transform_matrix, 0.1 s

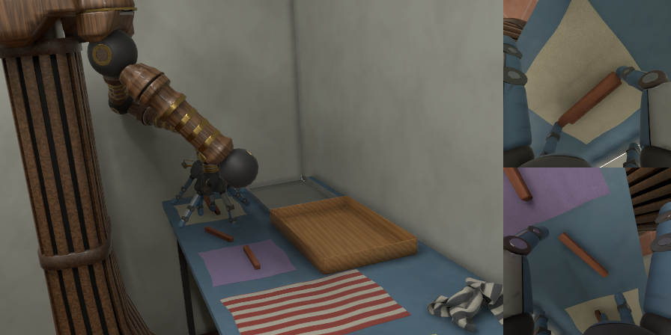R 356 75 71, 0 0 -100, -41 91 0, 186, tips 0 -102 179, 146 0 157, 0 103 179, -146 0 158. L 377 376 44, 0 0 -100, 0 100 0, 157, tips 0 85 182, 145 0 159, 0 -92 182, -146 0 157. Base. Camera 98 -1669 725, 22 94 -26, 97 -25 -8
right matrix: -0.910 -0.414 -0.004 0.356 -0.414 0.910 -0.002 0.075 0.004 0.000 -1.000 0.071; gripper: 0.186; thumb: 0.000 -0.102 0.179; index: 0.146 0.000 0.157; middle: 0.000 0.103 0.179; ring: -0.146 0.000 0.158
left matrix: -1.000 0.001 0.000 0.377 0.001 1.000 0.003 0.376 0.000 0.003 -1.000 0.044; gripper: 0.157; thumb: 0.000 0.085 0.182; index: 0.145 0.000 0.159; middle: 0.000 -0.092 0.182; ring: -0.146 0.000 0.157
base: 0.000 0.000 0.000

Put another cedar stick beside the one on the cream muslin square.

right matrix: -0.910 -0.414 -0.002 0.357 -0.414 0.910 0.000 0.075 0.002 0.001 -1.000 0.059; thumb: 0.000 -0.103 0.179; index: 0.146 0.000 0.158; middle: 0.000 0.102 0.179; ring: -0.145 0.000 0.158
left matrix: -1.000 0.001 0.000 0.379 0.001 1.000 0.002 0.376 0.000 0.002 -1.000 0.041; gripper: 0.143; thumb: 0.000 0.083 0.182; index: 0.147 0.000 0.157; middle: 0.000 -0.089 0.183; ring: -0.148 0.000 0.156
